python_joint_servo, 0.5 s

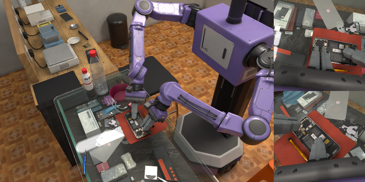R joints 109 22 52 94 83 21 20, 591 18 828, 42 53 -74, 79 -62 0, 0. L joints 64 38 109 108 10 97 33, 581 107 842, 59 -3 -81, -6 -100 0, 8. Torso joints 654. Camera 849 644 1693, -29 -63 -72, -88 47 -6
right.servo_j([1.906, 0.388, 0.904, 1.643, 1.447, 0.372, 0.349])
right.gripper.move(0.000)
left.servo_j([1.122, 0.671, 1.901, 1.891, 0.182, 1.690, 0.574])
left.gripper.move(0.008)
torso.move(0.654)

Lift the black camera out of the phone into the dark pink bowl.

right.servo_j([1.897, 0.383, 0.903, 1.635, 1.456, 0.376, 0.338])
left.servo_j([1.158, 0.670, 1.908, 1.893, 0.205, 1.720, 0.554])
left.gripper.move(0.000)
